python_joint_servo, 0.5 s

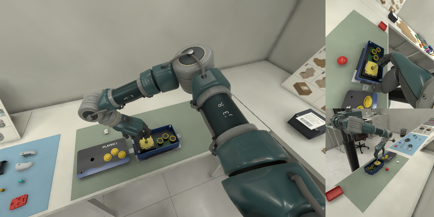R joints 98 11 -115 90 -81 104 1, 476 -37 105, 0 0 -100, -26 -97 0, 61, tips 15 9 124, 24 85 125, 6 86 125, -10 41 66, -22 39 59. Torso joints 687. Base. Head -20 46. Camera 130 -29 608, 65 -24 -72, -34 -94 0
arm.servo_j([1.706, 0.195, -1.999, 1.579, -1.420, 1.818, 0.017])
arm.gripper.move(0.061)
arm.move_thumb(0.015, 0.009, 0.124)
arm.move_index(0.024, 0.085, 0.125)
arm.move_middle(0.006, 0.086, 0.125)
arm.move_ring(-0.010, 0.041, 0.066)
arm.move_little(-0.022, 0.039, 0.059)
torso.move(0.687)
base.move(0.000, 0.000, 0.000)
head.move(-0.351, 0.799)

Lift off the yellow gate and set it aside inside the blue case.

arm.servo_j([1.799, 0.274, -2.109, 1.760, -1.537, 1.712, -0.168])
arm.gripper.move(0.062)
arm.move_thumb(0.015, 0.008, 0.124)
arm.move_little(-0.021, 0.039, 0.059)
